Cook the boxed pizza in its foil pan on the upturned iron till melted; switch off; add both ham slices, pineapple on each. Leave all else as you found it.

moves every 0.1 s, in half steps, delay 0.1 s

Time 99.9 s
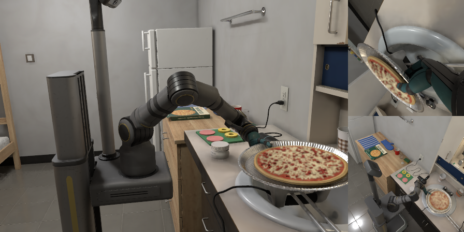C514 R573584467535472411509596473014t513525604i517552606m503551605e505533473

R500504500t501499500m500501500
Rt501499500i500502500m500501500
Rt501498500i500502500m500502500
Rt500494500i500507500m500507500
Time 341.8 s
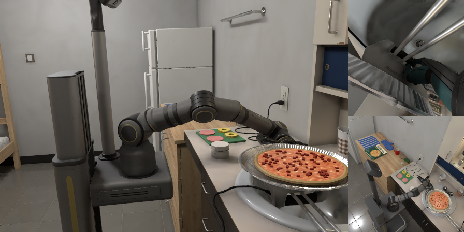C514 R590591454494469405519593468000t527565579i525592601m505534554e522551486

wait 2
Ri498499501
R499500497
R497500501
R494500506
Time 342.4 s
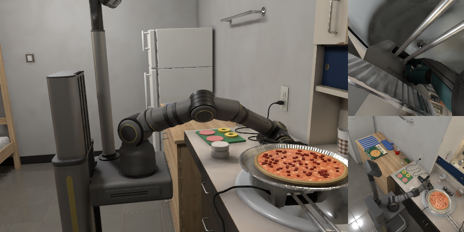C514 R590591454494469405519593468000t527565579i525592602m505534554e522550486

R502500513i498500500
R514500516
R526500514
R534500509i501500500
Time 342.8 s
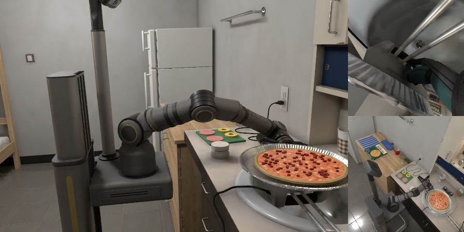C514 R590592455494468405519593468000t527565579i523592602m505534554e522550487

R530498500
R519498494
R508498493
R501500494
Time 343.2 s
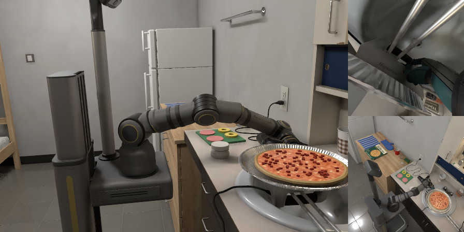C514 R594591456494468405519593467000t527565579i524592602m505534554e524554490

R492500494
R485500494
R480500494i500501500
R478498491
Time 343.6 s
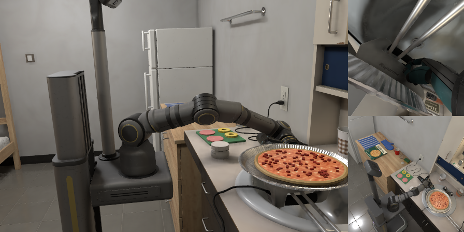C514 R594592455494468405519593468000t527565579i523592602m505534554e524554489

R477498488
R479498484i502500500
R484498487
hold
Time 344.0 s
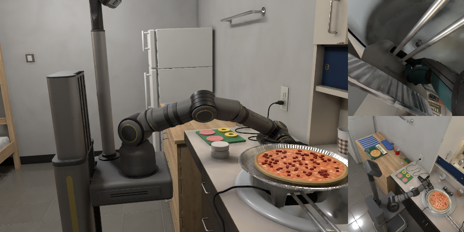C514 R591592454494469405520593468000t527565579i524593602m505534554e522551487

hold
hold
hold
hold
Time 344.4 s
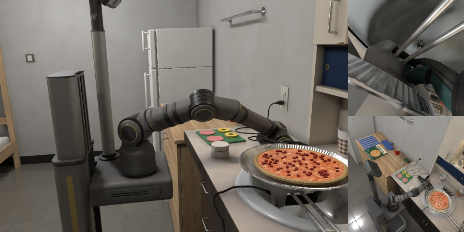C514 R590592454494469405519593468000t527565579i526593602m505534554e522550486

R497498501i499500499
R494498506i498500499
R502498513
R513500518i498500500
R528500515i500500501
R535500507
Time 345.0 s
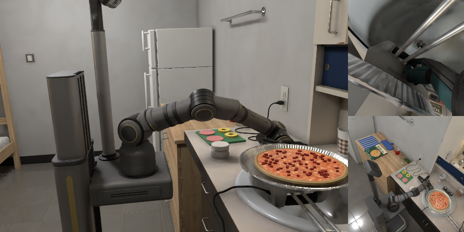C514 R590591455494468405519593468000t527565579i524593601m505534554e522550487

R530500500
R519500494
R508500493
R501500494
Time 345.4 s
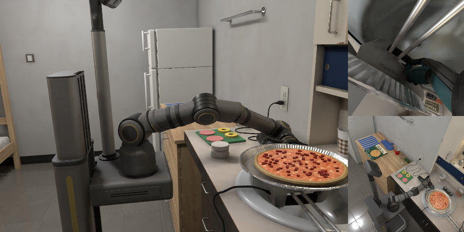C514 R594591456494468405519593468000t527565579i524593602m505534554e524554490

R494498494
R485498494e493490483
R481498492
R478498491
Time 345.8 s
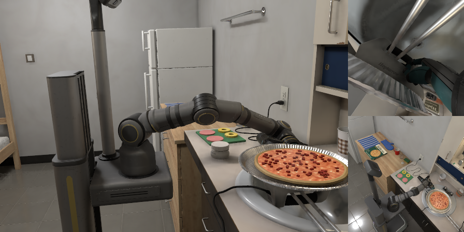C514 R594592455494468405519593468000t527565579i524593602m505534554e524554490

R477498488
R477498483
R484498487i502499500
hold
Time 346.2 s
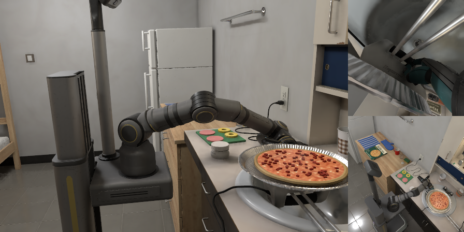C514 R591592455494469405520593468000t527565579i524593602m505534554e522551487

hold
R497500494i501499500
R497500494497500501500
hold
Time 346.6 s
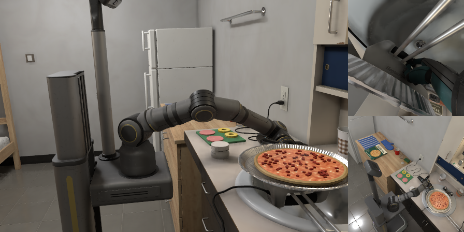C514 R590592454494469405519593468000t527565579i525592602m505534554e522550486

R500498496i499499500
R501498498
R496498503
R492498507i498500501
R491498509
